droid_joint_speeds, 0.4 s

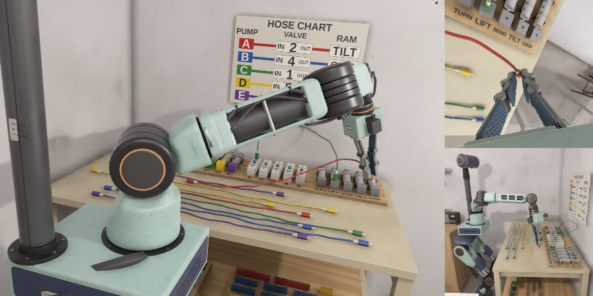R joints -114 -68 -105 64 -81 77 -42, 586 -439 930, 14 -30 -94, 61 -72 32, 13. Torso joints 296. Camera -521 -281 1295, 92 24 -31, 28 -96 7

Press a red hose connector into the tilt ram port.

[0.04, -0.20, 0.23, -0.32, 0.29, -0.24, 0.41, 1.00, 0.000]
